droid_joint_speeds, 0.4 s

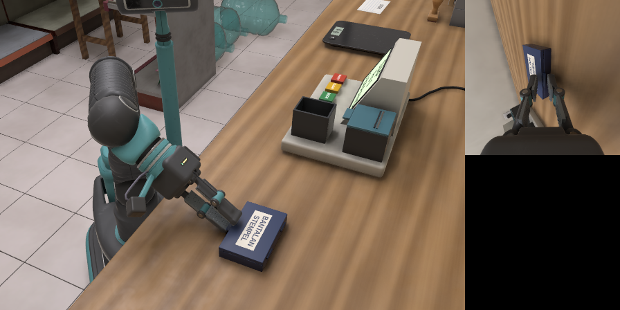R joints 4 6 71 43 68 35, 641 103 929, 57 59 -57, -39 -41 -82, 19. Torso joints 66. Camera 1128 -54 1464, -74 26 -62, 33 94 -1

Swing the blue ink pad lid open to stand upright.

[-0.01, 0.01, 0.00, 0.00, -0.01, 0.00, 0.93, 0.000]
